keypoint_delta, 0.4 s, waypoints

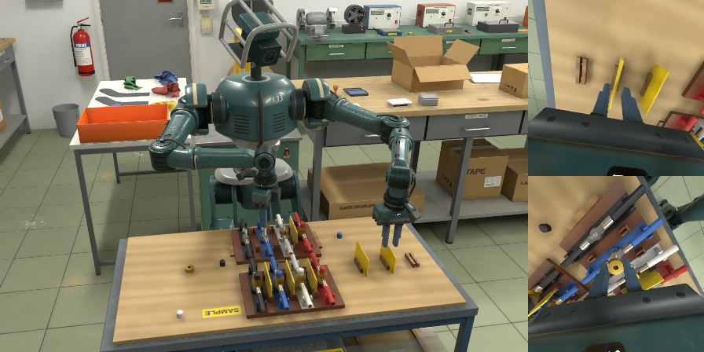R 2 800 1336, 0 100 0, 30 0 95, 25. L 365 813 1236, -1 100 -1, -99 -1 -16, 21. Base. Camera 903, 0 44 90, 100 0 0

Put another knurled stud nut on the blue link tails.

R500519500502500508497500492 B500500500
